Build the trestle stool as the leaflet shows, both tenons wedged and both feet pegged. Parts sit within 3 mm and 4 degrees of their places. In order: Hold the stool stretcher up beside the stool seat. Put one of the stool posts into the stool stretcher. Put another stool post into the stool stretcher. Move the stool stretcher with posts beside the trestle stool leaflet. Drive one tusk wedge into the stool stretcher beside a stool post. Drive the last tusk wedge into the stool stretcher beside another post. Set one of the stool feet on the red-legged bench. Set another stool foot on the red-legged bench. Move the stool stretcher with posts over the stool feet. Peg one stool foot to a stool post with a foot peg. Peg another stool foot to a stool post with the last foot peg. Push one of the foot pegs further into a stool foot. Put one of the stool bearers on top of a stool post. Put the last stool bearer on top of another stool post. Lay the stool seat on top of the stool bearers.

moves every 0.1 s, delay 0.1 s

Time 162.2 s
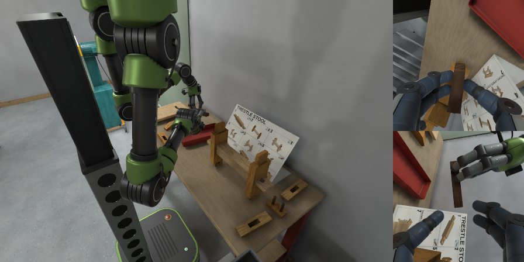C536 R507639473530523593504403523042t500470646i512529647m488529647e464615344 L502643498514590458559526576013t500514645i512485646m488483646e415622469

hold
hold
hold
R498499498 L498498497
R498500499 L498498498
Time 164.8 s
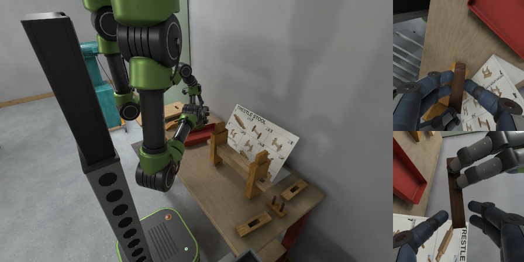C536 R512643488530523593504403523025t500478645i512520647m488521647e469619358 L502643499514590458559526576013t500515645i512486646m488484646e414622469

Rt500505500i500494500m500494500
Rt500505500i500494500m500494500
Rt500505500i500494500m500494500
Rt500499500i500499500m500494500
Rt500506498i500494498m500495498
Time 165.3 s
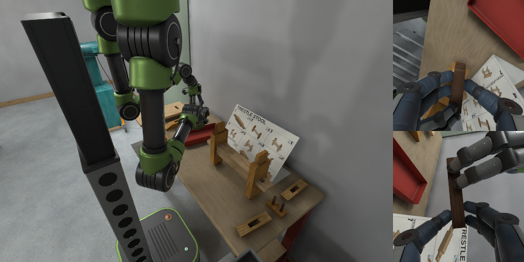C536 R512643488530523593504403523015t500483646i512515648m488515647e469619358 L502643499514590458559526576013t500515645i512486646m488484646e414622469

Rt500517492i500486494m500487494
Rt500528486i500479490m500481491
Rt500528485i500478489m500479490
Ri500477489m500479490
hold
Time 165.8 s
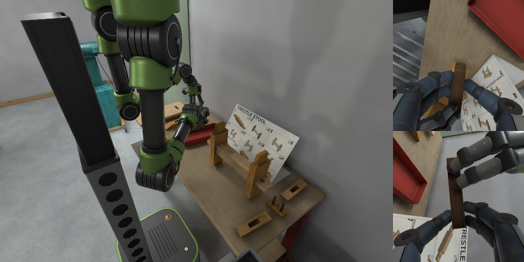C536 R512643488530523593504403523012t500485645i512514647m488514647e469619358 L502643499514590458559527576013t500515645i512486646m488484645e414622469

hold
Lt500496499i500504499m500504499
Lt500499500i500501500m500501500
Lt500501500i500498500m500498500
Lt500503500i500497500m500497500
Lt500504500i500496500m500496500
Lt500507500i500494500m500494500
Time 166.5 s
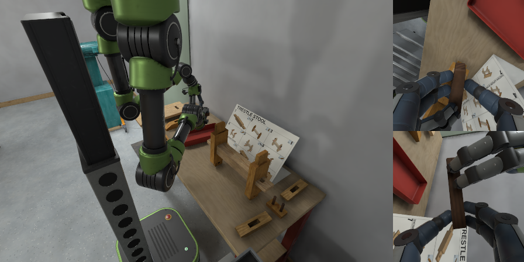C536 R512643488530523593504403523012t500485644i512514647m488514647e469619358 L502643499514590458559527576018t500517645i512483646m488482646e414622469

Lt500506500i500494500m500496500
hold
Lt500502500m500499500
Lt500501500m500499500
Lm500499501
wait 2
R506498494
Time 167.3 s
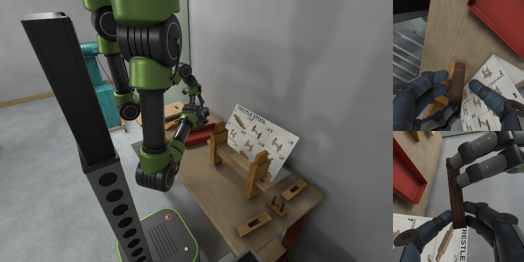C536 R512643487530523593504403523012t500485644i512514647m488514647e469619358 L502643499514590458559526576031t500524645i512477646m488476646e414622469

R514496489500501501500
R522491484502506507500
R527484482504512513500
R530476481506520521500
R533470481508525527500
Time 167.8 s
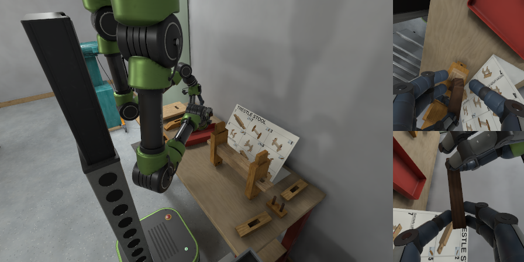C536 R517641483533523591511403521012t500485644i512514647m488514647e467619357 L502643499514590458559527576031t500524645i512477646m488476647e414622469

R534469481509528532500
R535471481509530534500 L499498500
R534478480507530534500 L497489504
R533485480506530535500 L496477508
R533490479505530535500 L499462505
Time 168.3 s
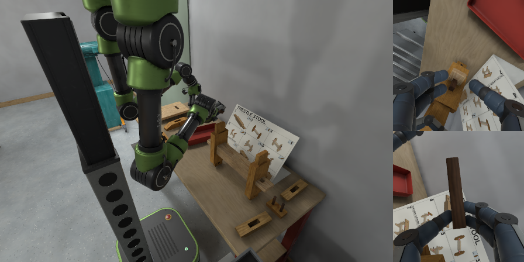C536 R531630475554531578552415498012t500485644i512514647m488514647e465620361 L501642499514590458559527576031t500524645i512477646m488476647e415622470

R534494479505530536500 L505453496501501500500
R534497478504530535500t500525487m500478489 L516453475501503501500
R534499477503530535500 L526459453501504502500
R535501475502530535500 L534467437500506503500
R535502474502530536500 L537474428500508503500
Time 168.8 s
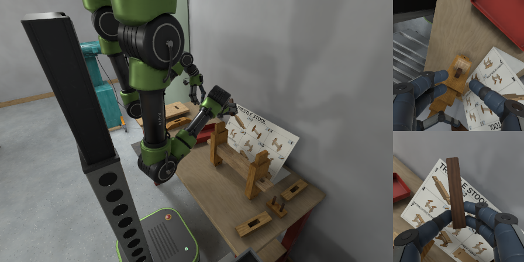C536 R546629465561557555579453461012t500485644i512514647m488514647e470621372 L506625492512590459561526575031t500524645i512477646m488476647e426621474

R536503472502530536500 L540483425500511504500
R536504471502530536500 L541491424500513504500
R537503468502530535500 L543501425501515505500
R537503466502531535500 L544511427501516506500
R537502463502531535500 L544523430501517507500
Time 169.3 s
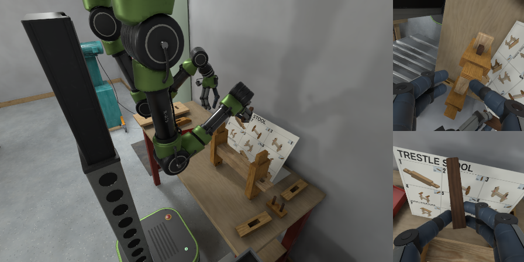C536 R560631453545582536570493428012t500485644i512514647m488513647e482621381 L521621463500591459571529565031t500524645i512477646m488476647e443618470

R537501461502530535500 L544534435501518507500
R536500458502530536500 L542546442501519507500
R535499455502530536500 L540555449501520507500
R532499453503530536500 L536560458501519506500
R530499450504529536500 L532561466500517505500
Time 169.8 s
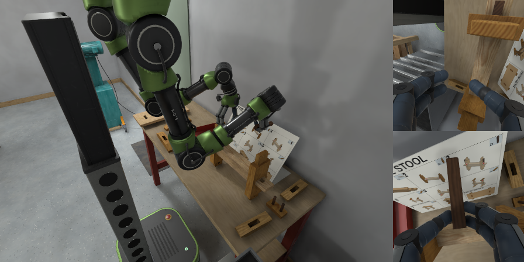C536 R573632439517594528535521409012t500485644i512514647m488514647e494619383 L536634440482591463580535548031t500524645i512477646m488476647e454613464

R527499449505528536500 L525553476500514504500
R524500447506527537500 L518542484500510503500
R519502447507526537500 L510527491500506501500
R514504447508526538500
R509506449509524538500
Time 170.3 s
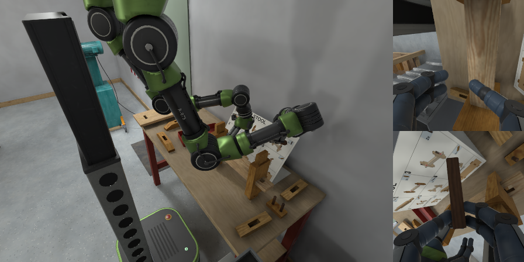C536 R582632418481591537485534407012t500485644i512514647m488514647e508616378 L546653430469590469585541533031t500524645i512477646m488476647e464608460

R504508451510523538500
R498512455511522539500
R494515459511521540500i500476488
R488520466510519541500
R484523473509517541500
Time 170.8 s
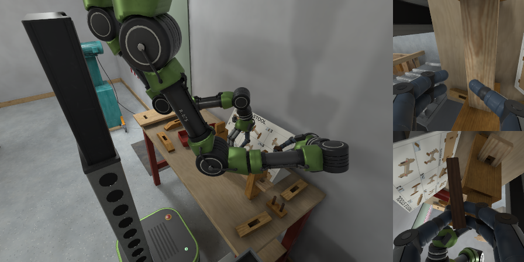C536 R582637398452561563437525427012t500485644i512514647m488513647e514613368 L546655430469590469586540532031t500524645i512477646m488476647e464608460

R480528482507514538500
R478531490506511532500
R480530499503507522500
R483527506
R489519507
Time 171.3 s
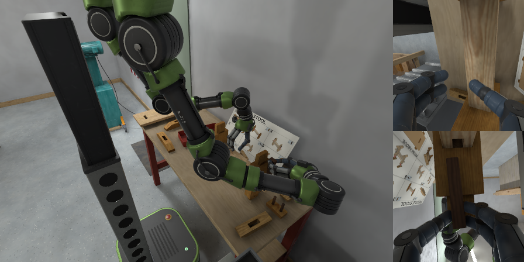C536 R576646393443531576420501440012t500485644i512514647m488513647e512613366 L546655430469590469586540532031t500524645i512477646m488476647e464608460

hold
hold
hold
hold
hold
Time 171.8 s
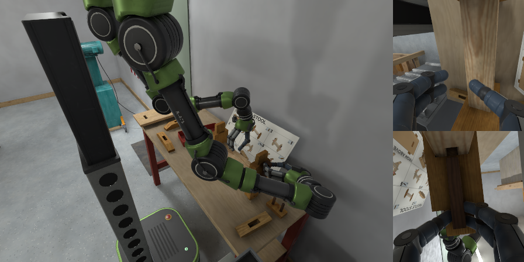C536 R574651395443529577419497441012t500485644i512514647m488513647e511614366 L546655430469590469586540532031t500524645i512477646m488476647e464608460

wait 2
R498499502 L498499501
hold
R498498502
L499499501
hold
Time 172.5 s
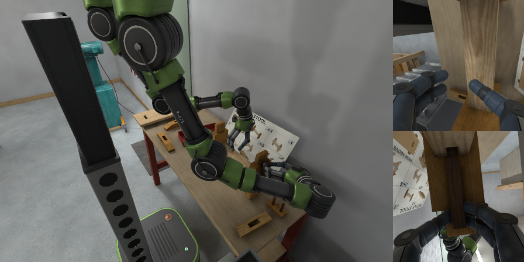C536 R574651395443529577419497441012t500485644i512514647m488513647e510614367 L546655430469590469586540532031t500524645i512477646m488476647e464608460

hold
hold
R498503500501500500500
R498507500
R498508500
R498508500t500525488
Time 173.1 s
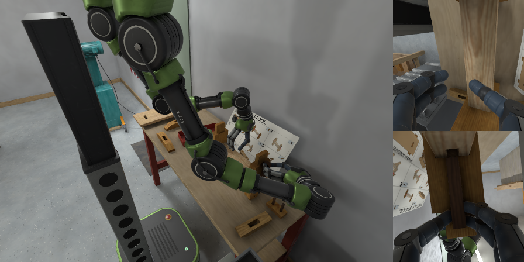C536 R573652395443528577419498441012t500485644i512514647m488513647e511614366 L546654430469590469586540532031t500524645i512477646m488476647e464608460

R498508500
R497509501500500500500
R498509501
R498508501
R498505501
